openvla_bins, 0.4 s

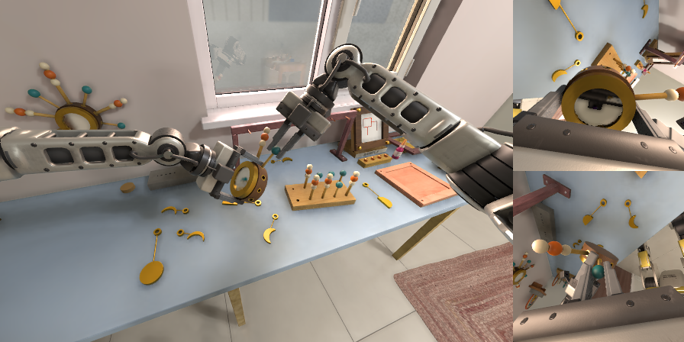R 49 -51 418, -57 70 43, 71 68 -18, 20. L -19 29 452, 73 37 58, 49 -87 -7, 104. Base. Camera 487, 0 -78 -63

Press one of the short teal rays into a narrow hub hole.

122 135 131 128 128 128 0 133 122 125 129 129 126 218 128 128 128
